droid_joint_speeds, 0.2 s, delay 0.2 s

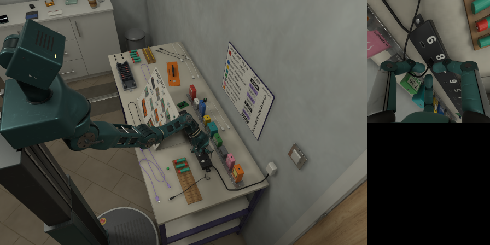R joints -24 38 40 -52 -69 -77, 613 130 67, 24 -4 -97, -50 85 -16, 19, tips 0 -17 136, 16 9 136, -16 9 136. Torso joints 824. Base. Camera 226 -608 1298, 22 60 -77, 95 -33 1

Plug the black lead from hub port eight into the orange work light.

[-0.04, -0.23, 0.94, 0.12, -0.49, -0.53, 0.87, 0.000, 0.000, 0.000, 0.000, 0.000, 0.000, 0.000, 0.000, 0.000, 0.000, 0.000, 0.000, 0.00]
